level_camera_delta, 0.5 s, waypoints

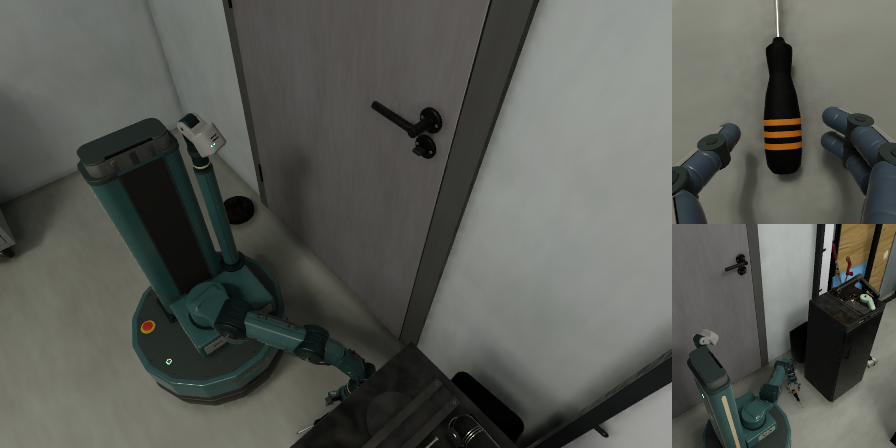R -2 1544 444, -45 87 -21, -43 0 90, 53, tips 0 -36 122, 10 31 123, -10 32 123. Camera 1594, 0 77 64, 100 0 0

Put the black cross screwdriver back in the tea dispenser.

R502528500500500500496t500504500i500500500m500500500
